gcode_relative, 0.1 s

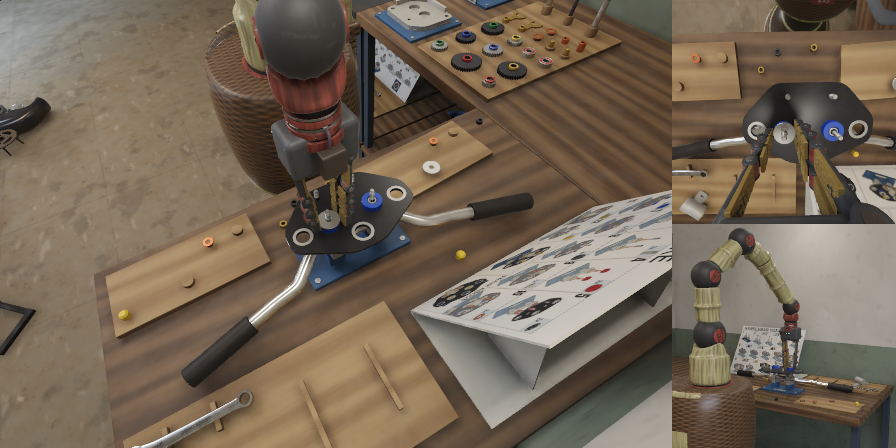R 497 -95 989, 0 0 -100, -6 100 0, 34. Camera 807 -197 1422, -54 20 -82, 43 90 -7

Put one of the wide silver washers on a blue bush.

G91 G1 X0.0 Y0.0 Z0.0 A0.0 B0.0 C0.0 S51.8
